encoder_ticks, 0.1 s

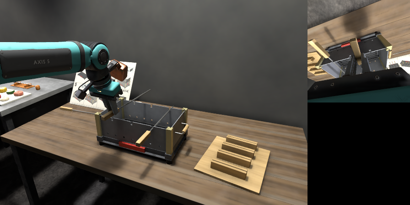R joints -14 -15 112 0 65 2, 555 123 206, 30 7 -95, -21 98 1, 15. Base. Camera 117 -478 546, 68 62 -39, 66 -75 -2
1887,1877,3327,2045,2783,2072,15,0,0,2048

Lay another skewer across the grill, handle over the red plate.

1952,1870,3366,2076,2752,1957,0,0,0,2048
